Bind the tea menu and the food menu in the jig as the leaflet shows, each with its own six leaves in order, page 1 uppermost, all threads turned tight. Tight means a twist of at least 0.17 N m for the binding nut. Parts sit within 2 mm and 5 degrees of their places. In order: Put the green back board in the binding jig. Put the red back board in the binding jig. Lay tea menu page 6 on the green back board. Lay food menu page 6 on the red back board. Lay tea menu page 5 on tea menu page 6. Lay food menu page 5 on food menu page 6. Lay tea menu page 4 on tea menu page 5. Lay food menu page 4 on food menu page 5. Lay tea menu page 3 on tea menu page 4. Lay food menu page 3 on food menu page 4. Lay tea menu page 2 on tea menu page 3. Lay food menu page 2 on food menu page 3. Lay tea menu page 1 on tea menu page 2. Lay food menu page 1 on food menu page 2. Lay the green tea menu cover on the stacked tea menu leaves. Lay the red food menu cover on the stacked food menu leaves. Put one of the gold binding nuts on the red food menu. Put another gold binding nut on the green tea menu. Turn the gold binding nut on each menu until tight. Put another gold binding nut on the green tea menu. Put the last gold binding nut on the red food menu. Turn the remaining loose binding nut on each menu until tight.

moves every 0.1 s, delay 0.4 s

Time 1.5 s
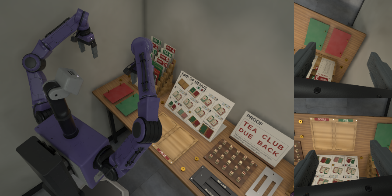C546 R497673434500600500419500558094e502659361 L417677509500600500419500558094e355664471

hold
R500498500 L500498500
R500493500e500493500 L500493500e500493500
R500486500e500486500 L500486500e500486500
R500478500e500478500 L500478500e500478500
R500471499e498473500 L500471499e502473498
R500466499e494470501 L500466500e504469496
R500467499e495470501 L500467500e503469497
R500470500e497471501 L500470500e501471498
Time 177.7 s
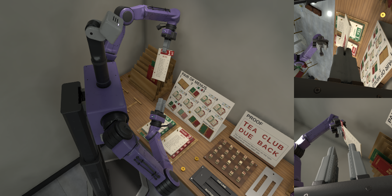C546 R525724463526448581558576530022e522724339 L530690531476578442567557548002e470627526

hold
L500504492
hold
hold
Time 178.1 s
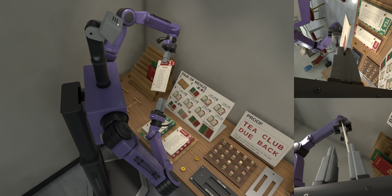C546 R525723463525448581558576530022e522724340 L530698513474557422560573534002e473630529

hold
hold
R502495508
R504490515
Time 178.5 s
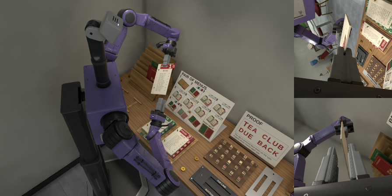C546 R525723463525448581558576530022e522724340 L530700510474552419558576530002e474632531

R505485522
R506485523
R504488517
hold
hold
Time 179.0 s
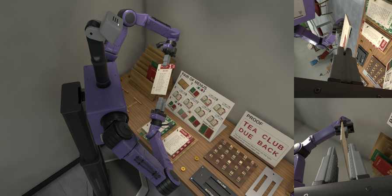C546 R525722464525448581558576530022e523724341 L530700510474552419558576530002e474632531

R500499500500500500478
hold
hold
hold
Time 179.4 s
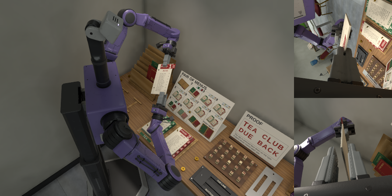C546 R527718470525448581558576530022e525725345 L530700510474552419558576530002e474632531

hold
hold
L500500499500500500511
hold
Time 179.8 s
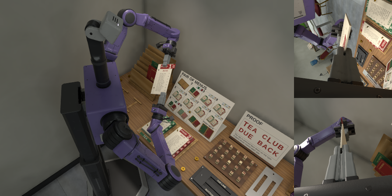C546 R527718470525448581558576530002e525725346 L530700510474552419558576530002e474632531

hold
hold
hold
hold
R500502497 L500498502501500500500
